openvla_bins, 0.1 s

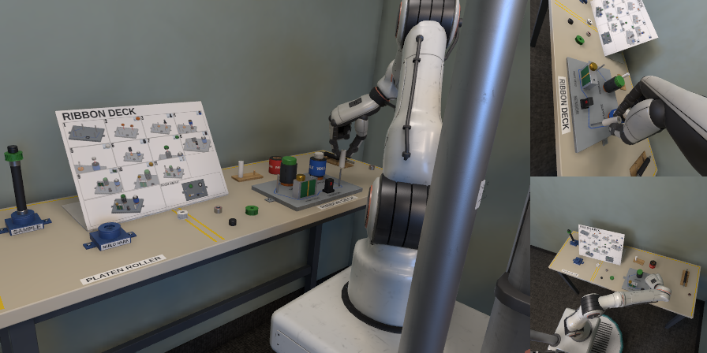R 246 -78 1274, -4 81 58, -99 -9 6, 4, tips 21 47 176, 23 80 178, 10 64 89, -15 61 79, -31 60 72. Base. Camera 450, 5 -95 -32

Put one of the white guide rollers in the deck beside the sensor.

128 130 129 128 128 128 0 128 128 128 128 128 128 128 128 128 128 128 128 128 128 128 128 128 128
